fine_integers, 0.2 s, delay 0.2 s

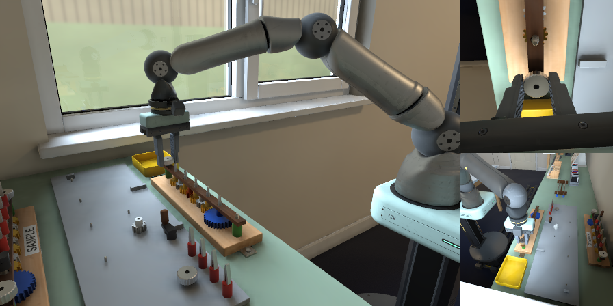R 587 -371 867, 0 0 -100, 100 7 0, 28. Camera 863 333 1143, -52 -79 -33, -84 55 0
58657,-37090,86699,21467,22927,60,2821

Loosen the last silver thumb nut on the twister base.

58635,-37131,86711,15293,27446,60,4321
